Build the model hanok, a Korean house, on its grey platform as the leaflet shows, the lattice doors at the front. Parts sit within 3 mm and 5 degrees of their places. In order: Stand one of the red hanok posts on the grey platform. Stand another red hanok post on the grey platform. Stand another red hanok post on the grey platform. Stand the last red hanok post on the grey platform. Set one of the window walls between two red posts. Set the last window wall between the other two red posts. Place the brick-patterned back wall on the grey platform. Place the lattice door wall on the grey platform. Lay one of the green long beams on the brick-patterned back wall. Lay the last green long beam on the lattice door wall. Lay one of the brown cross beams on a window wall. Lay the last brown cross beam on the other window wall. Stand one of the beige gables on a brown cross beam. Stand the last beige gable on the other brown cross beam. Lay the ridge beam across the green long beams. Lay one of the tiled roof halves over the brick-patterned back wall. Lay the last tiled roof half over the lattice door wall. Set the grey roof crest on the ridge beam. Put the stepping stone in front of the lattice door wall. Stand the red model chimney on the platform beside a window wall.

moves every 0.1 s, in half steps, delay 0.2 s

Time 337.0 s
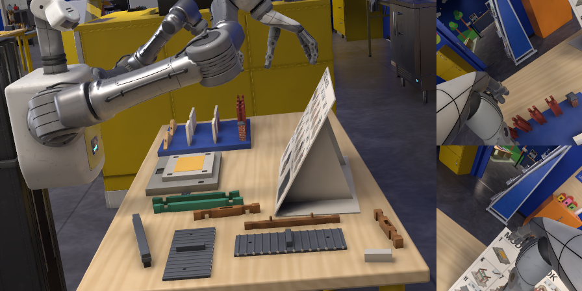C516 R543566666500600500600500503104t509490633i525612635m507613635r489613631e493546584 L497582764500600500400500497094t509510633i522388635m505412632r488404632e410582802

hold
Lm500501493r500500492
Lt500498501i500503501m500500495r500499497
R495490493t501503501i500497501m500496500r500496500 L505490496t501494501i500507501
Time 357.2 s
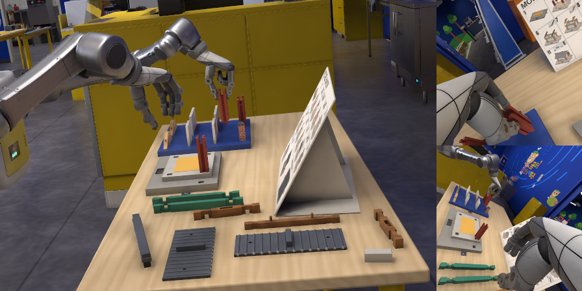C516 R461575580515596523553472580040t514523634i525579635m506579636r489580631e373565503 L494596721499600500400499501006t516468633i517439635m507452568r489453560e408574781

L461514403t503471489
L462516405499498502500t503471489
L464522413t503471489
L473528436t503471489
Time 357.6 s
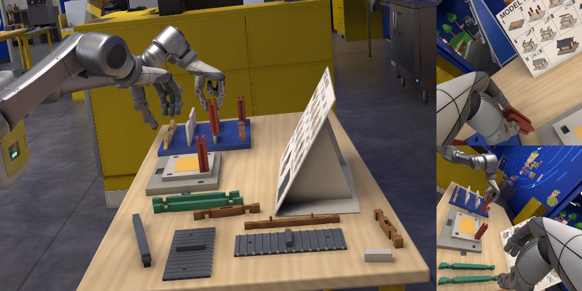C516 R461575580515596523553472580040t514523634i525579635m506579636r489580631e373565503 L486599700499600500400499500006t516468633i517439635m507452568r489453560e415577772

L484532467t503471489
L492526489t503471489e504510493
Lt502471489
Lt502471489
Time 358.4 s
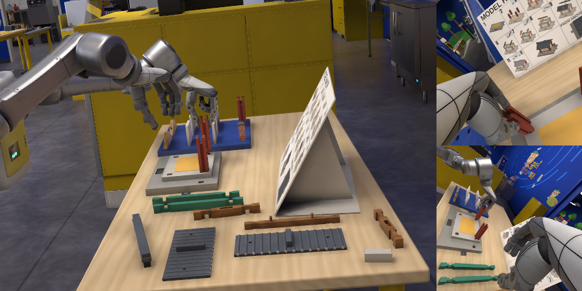C516 R461575580515596523553472580040t514523634i525579635m506579636r489580631e373566503 L480607686498600500400498499006t516468633i517439635m507452568r489453560e421581765

L500510504499498502500t502471489
L498514504t502471489
L497516501500500500500t502471489
L497514501t502471489
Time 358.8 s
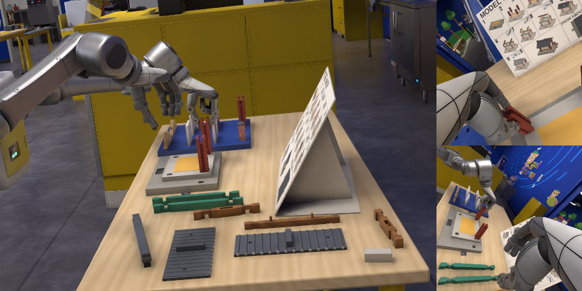C516 R461575580515596523553472580040t514523634i525579635m506579636r489580631e373566503 L481609686497600500400497498006t516468633i517439635m507452568r489453560e421582765

L499508502t502471489
Lt502471489
Lt502471489
Lt502471489
L496502503t502471489i505528487
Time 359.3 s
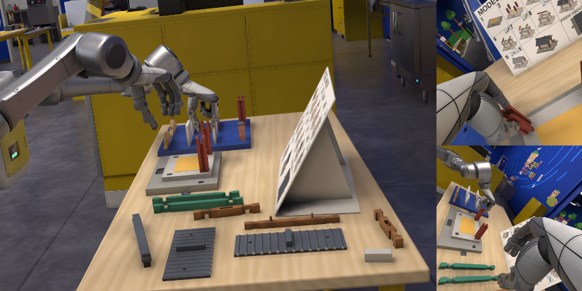C516 R461575579515596523553472580040t514523634i525579635m506579636r489580631e373566503 L481611686497600500400497498006t516468633i517439635m507452568r489453560e420584765

Lt502471489
Lt502471489
L499504502t501485496i502515494
Lt500499500i499500500
Lt500501500i499499500
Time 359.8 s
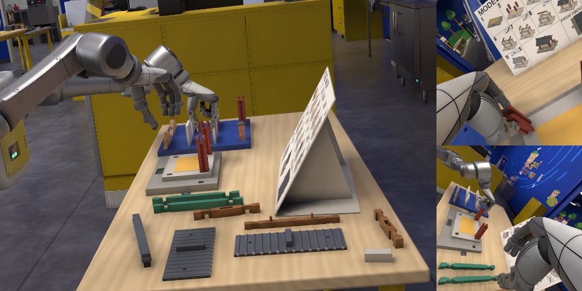C516 R461575580515596523553472580040t514523634i525579635m506579636r489580631e373566503 L480611686498600500400498498006t516468633i518439635m507452568r489453560e420584765

hold
Lt500500499i500500499
L497500501i500500499
L497496501t499503499i499495499m500500501
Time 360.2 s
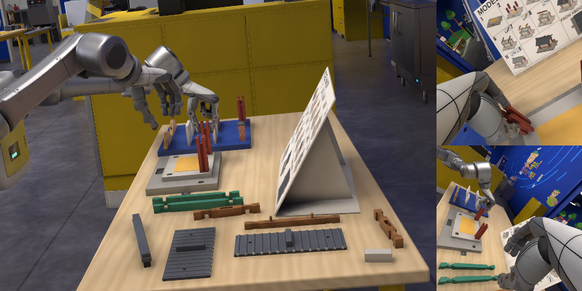C516 R461575579515596523553472580040t514523634i525579635m506579636r489580631e373566503 L481612686497600500400497498010t515471634i517436636m507452568r489453560e420584765

Lt499507500i499487500m500500502r500502505
L497494501t498511501i499482500m499501508r500501505
L496494503t498511501i499485501m499501505r500501506
L498484504t499507500i500492500m499500507r500501505
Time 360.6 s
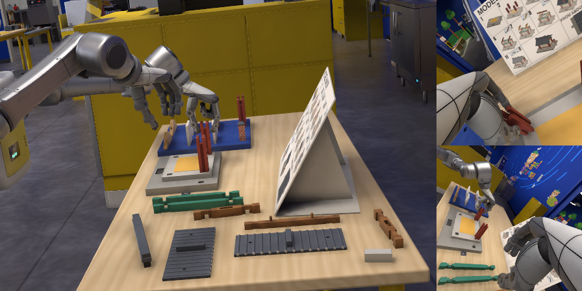C516 R461575580515596523553472580040t514523634i525579635m506579636r489580631e373566503 L480612686497600500400497498019t514475633i516428635m507452569r489454563e420584765

L499470502t500502500m500500506r500501505
L500452509t500499500r500502504
L504438522
L513446548
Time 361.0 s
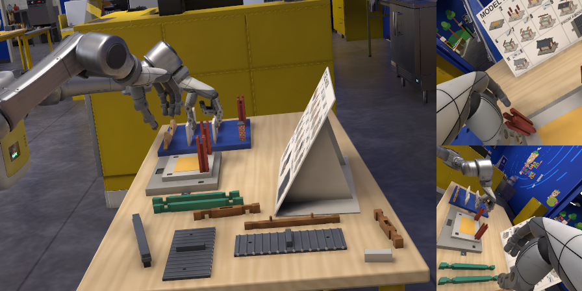C516 R461575580515596523553472580040t514523634i525579635m506579636r489580631e373566503 L480607686497600500400497498033t513484634i516417635m507453579r489456570e421582765

L523470577500502500500
L527490595
L529494601501502498500
L529496601e461492545
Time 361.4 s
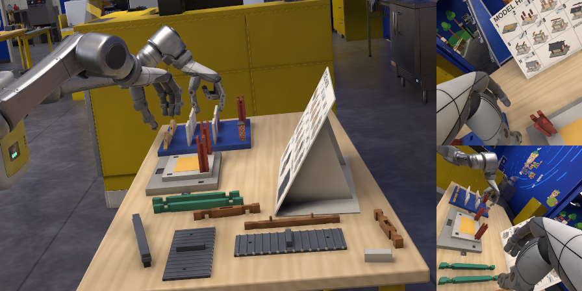C516 R461575579515596523553472580040t514523634i525579635m506579636r489580631e373566503 L484598698497600500400497499032t513483634i516416635m507453580r489457571e418577770

L529496601e460492542
L529494601499502497500e465494536
L529496601e468498531
L531494600e471494525
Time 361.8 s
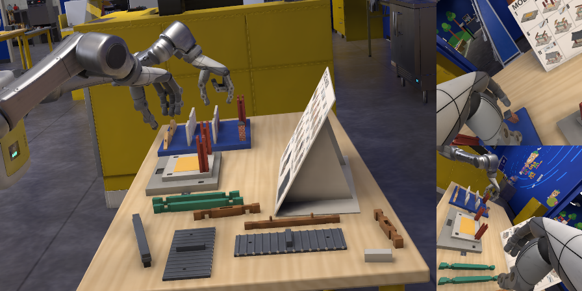C516 R461575580515596523553472580040t514523634i525579635m506579636r489580631e373565503 L491598719498600500400498500032t513483634i516416635m507453580r489457571e409575780

L529494599501502498500
L529496599
L529494599
L528494598
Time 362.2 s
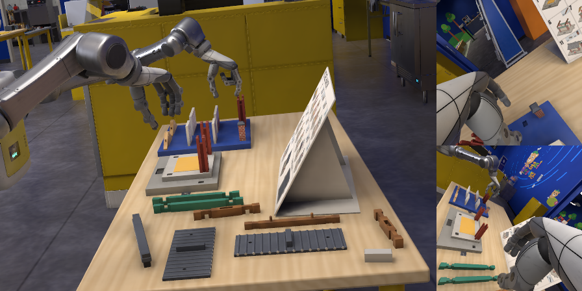C516 R461575580515596523553472580040t514523634i525579635m506579636r489580631e373566503 L498597741498600500400498502032t513483634i516416635m507453580r489457571e402573786

L528494598502502496500
L529500596
L527506591
L520516569499500497500
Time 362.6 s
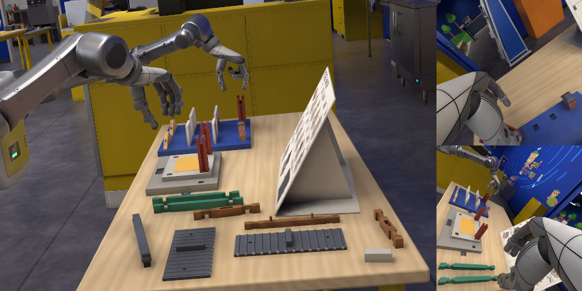C516 R461575580515596523553472580040t514523634i525579635m506579636r489580631e373566503 L505596762499600500400499503032t513483634i516416635m507453580r489457571e399572788

L508524536
L501522512
L499510502503500499500
hold
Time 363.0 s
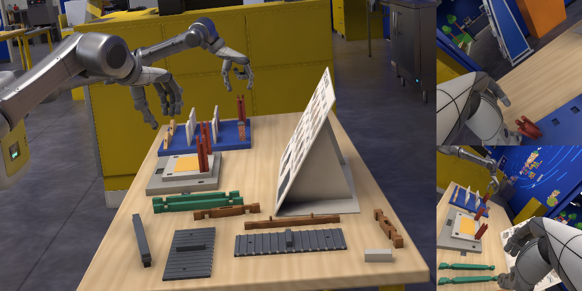C516 R461575580515596523553472580040t514523634i525579635m506579636r489580631e373566503 L509600774500600499400500504032t513483634i516416635m507453580r489457571e400574788

hold
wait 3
L496498498
hold
hold
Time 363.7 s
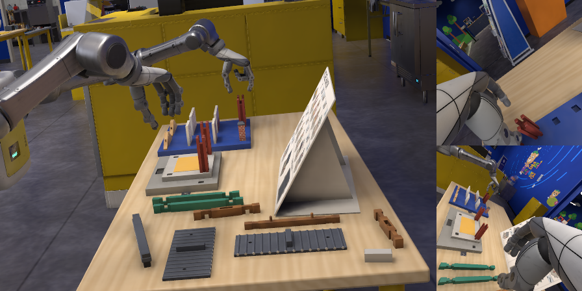C516 R461575580515596523553472580040t514523634i525579635m506579636r489580631e373566503 L509601774500600500400500504032t513483634i516416635m507453580r489457571e400574788

hold
L498510499t501497500i500502500
L498526499t501496500i500504500
L498546499t501496500e499514502
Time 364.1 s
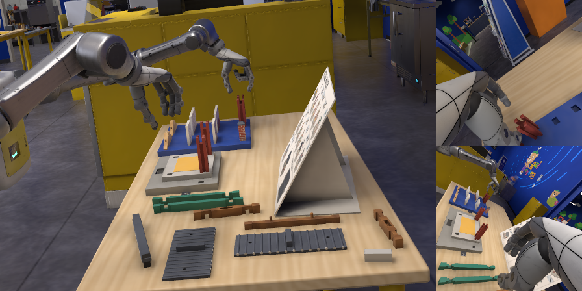C516 R461575580515596523553472580040t514523634i525579635m506579636r489580631e373566503 L509601774500600500400500504032t513482634i516416635m507453580r489457571e399574788

L497556501t501496500i500504500e499520502
L497548501i500504500
L498536499t501497500
L498518499t501497500i500503500
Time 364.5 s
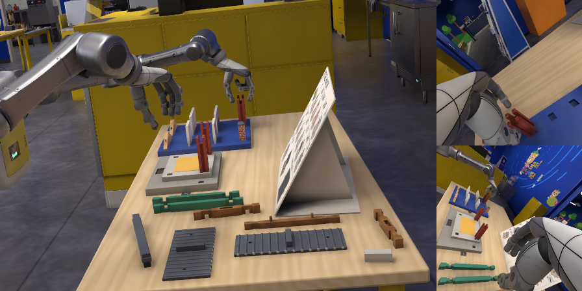C516 R461575580515596523553472580040t514523634i525579635m506579636r489580631e373565503 L509611774500600501400500504025t514478634i516421635m507453580r489457571e398578789

Lt501496500i500503500
Li500503500
Lt501497500i500503500
Lt501497500i500503500
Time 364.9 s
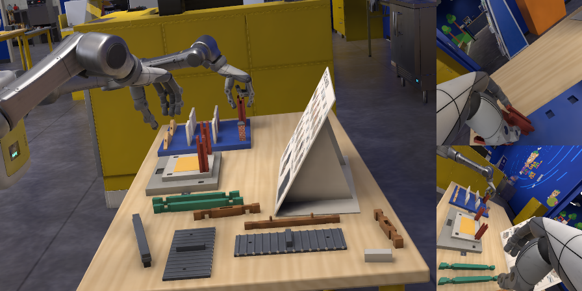C516 R461575580515596523553472580040t514523634i525579635m506579636r489580631e373565503 L509615773500600500400500504019t515474634i517424635m507453580r489457571e398580789

Lt501497500i500503500
Lt500497500i499503500
Lt500497500i499503500
L497490501t501497500i500504500
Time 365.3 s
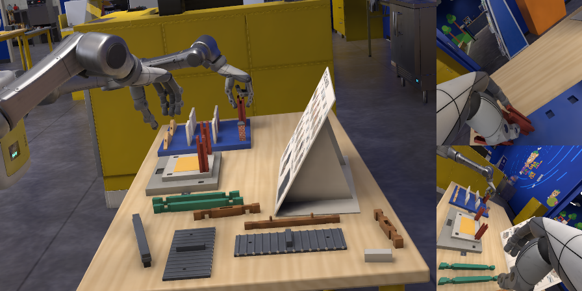C516 R461575580515596523553472580040t514523634i525579635m506579636r489580631e373565503 L509615773500600500400500504014t515470634i517428635m507453580r489457571e398580789

L497480501t500497500i500504500
L498470499t500497500i500504500
L498466499t500497500i500502500
L497466501t501491497i502510497m500500499r500500499
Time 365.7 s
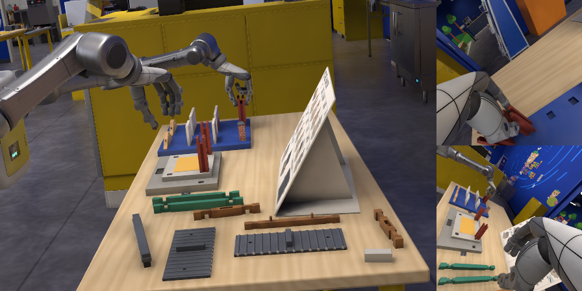C516 R461575580515596523553472580040t514523634i525579635m506579636r489580631e373565503 L509613774500600500400500504009t516467634i516431635m507453580r489457571e398579789

L497472501t502480493i504521492m500500496r500500497
L497484501499500502500t503471488i505529487
L498494499t503472489m500500497r500500497
Lt503472489m500500497r500500497
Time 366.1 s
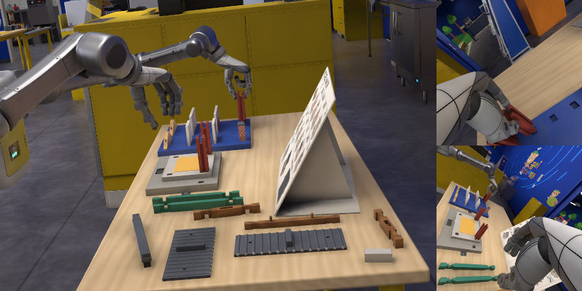C516 R461575580515596523553472580040t514523634i525579635m506579636r489580631e373565503 L509607774500600500400500504005t516465633i518434635m507453578r489457569e398577789

Lt503473489m500500497r500500497
L496496498t503473489i502527488m500500497r500499497
L494486490t503473489m500500497r500499497
L488474476t503473489m500500497r500499497
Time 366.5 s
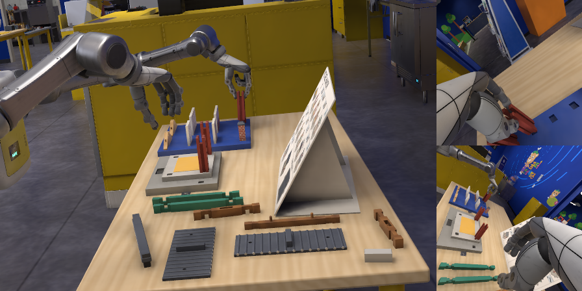C516 R461575580515596523553472580040t514523634i525579635m506579636r489580631e373565503 L509607773499600500400499504004t516464633i520435635m507453574r489457566e399576788

L475466449501498498500t503473489m500500497r500499497
L463464420t503473489m500500497
L457462405500498500500t502473489m500499497r500499498
L456462403500498500500t502473489r500498499
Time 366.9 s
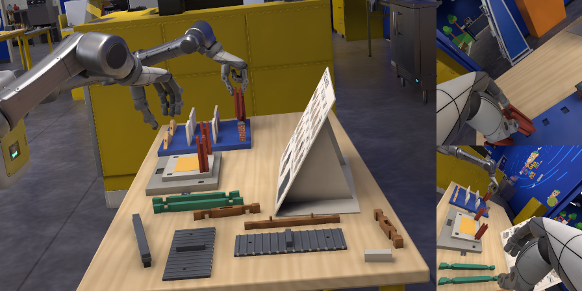C516 R461575580515596523553472580040t514523634i525579635m506579636r489580631e373565503 L505601766500600501400500503004t516464633i518435635m507452570r489455562e398575789

L457462401500498500500t502473489e513486493
L455462400t502473489e518484487
L455460400499498502500t502473489e526484480
L455462400500498500500t502473489e531486476
